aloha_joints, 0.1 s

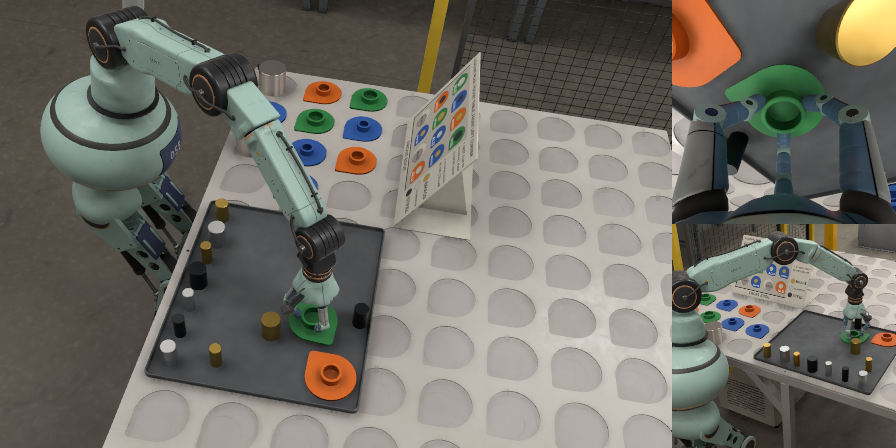R joints 38 65 55 6 54 -161, 501 -413 35, 0 -1 -100, -51 86 -1, 47, tips 0 -32 146, 27 16 146, -27 15 146. Torso joints 278. Base. Camera 596 -1283 1292, -5 67 -74, 98 16 7
[0.658, 1.132, 0.962, 0.097, 0.938, -2.812, 0.33, 0.000, -0.032, 0.146, 0.027, 0.016, 0.146, -0.027, 0.015, 0.146, 0.278, 0.000, 0.000, 0.000]

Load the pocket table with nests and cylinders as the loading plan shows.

[0.619, 1.059, 1.086, 0.098, 0.890, -2.659, 0.23, 0.000, -0.015, 0.141, 0.006, 0.003, 0.137, -0.007, 0.004, 0.137, 0.278, 0.000, 0.000, 0.000]
